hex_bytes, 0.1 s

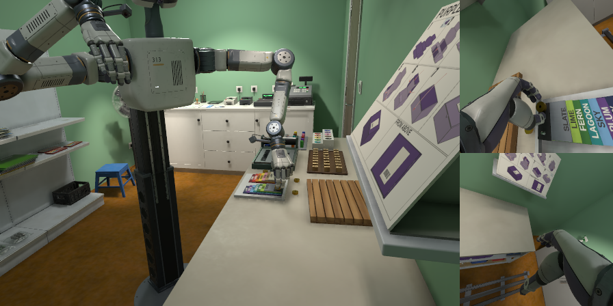R -283 35 776, 0 100 0, 64 0 -77, 96, tips 15 -12 123, 21 106 124, 4 106 125, -13 107 122, -28 104 102. L 174 494 1154, -1 100 0, -11 0 99, 30, tips 15 -25 124, 24 -69 125, 7 -70 125, -10 -41 66, -22 -39 60. Base. Camera 559, -1 29 96, 100 5 0

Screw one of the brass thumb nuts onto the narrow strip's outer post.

8008008008008008000008008008008008008008008008008008008008008008007FE7F87FE8057FF57AB02800800800800800800800800800800800800800800800800800800
